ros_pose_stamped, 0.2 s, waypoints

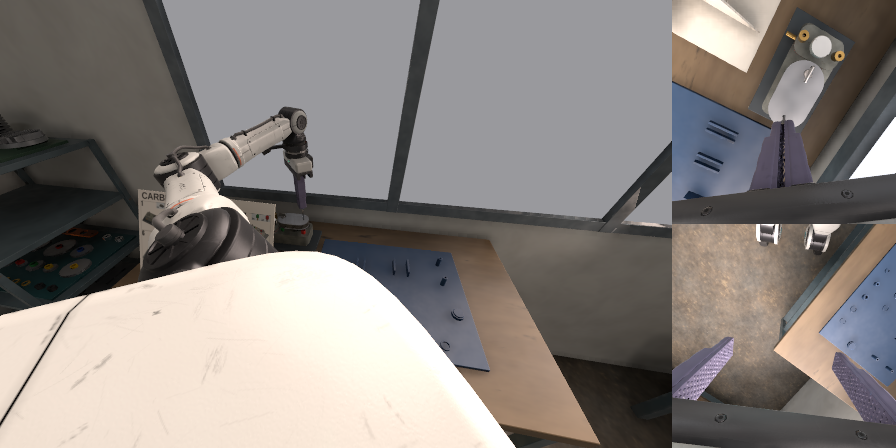R 441 5 423, 0 0 -100, 0 100 0, 128. L 211 717 178, 0 0 -100, -11 99 0, 3. Base. Head 70 38. Camera 100 81 587, 27 74 -61, 94 -34 0
right_pose: {position: {x: 0.4411, y: 0.0049, z: 0.4229}, orientation: {x: 0.000, y: 1.000, z: 0.000, w: 0.000}}
right_gripper: {position: 0.1280}
left_pose: {position: {x: 0.2109, y: 0.7173, z: 0.1777}, orientation: {x: 0.055, y: -0.998, z: 0.002, w: 0.000}}
left_gripper: {position: 0.0031}
base: {forward: 0.0000, left: 0.0000, turn_left: 0.000}
head: {pan: 1.220, tilt: 0.662}

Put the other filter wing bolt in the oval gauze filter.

right_pose: {position: {x: 0.4411, y: 0.0049, z: 0.4228}, orientation: {x: 0.000, y: 1.000, z: 0.000, w: 0.000}}
left_pose: {position: {x: 0.2110, y: 0.7174, z: 0.1741}, orientation: {x: 0.052, y: -0.999, z: 0.001, w: 0.001}}
left_gripper: {position: 0.0001}
head: {pan: 1.219, tilt: 0.662}
